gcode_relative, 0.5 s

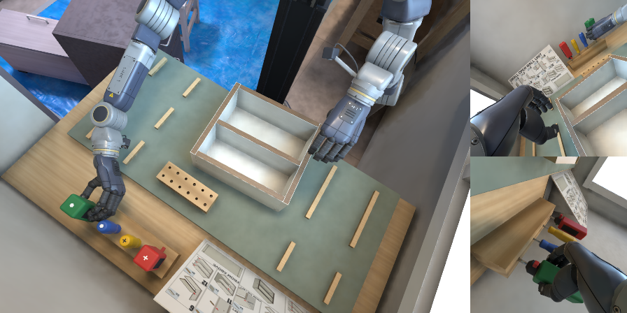R 786 -269 141, 93 -26 -24, 26 96 -4, 36, tips 13 19 125, 21 70 126, 4 70 126, -11 70 122, -28 69 109. L 442 186 257, 17 -2 -99, -97 17 -17, 33, tips 15 -22 124, 21 -71 125, 4 -71 125, -12 -71 122, -27 -73 109. Base. Camera 772 60 840, -35 -7 -93, -38 92 7

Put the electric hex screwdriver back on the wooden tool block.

T1 G91 G1 X0.0 Y-0.1 Z-0.7 A0.0 B0.0 C0.0 S41.8
T1 M100 (thumb) 2.1 -36.4 10.0
T1 M100 (index) 0.6 20.3 5.1
T1 M100 (middle) -0.3 13.2 3.2
T1 M100 (ring) 0.6 7.6 1.1
T1 M100 (little) 0.4 6.3 0.7
T2 G91 G1 X0.0 Y0.0 Z0.0 A0.0 B0.0 C0.0 S33.7
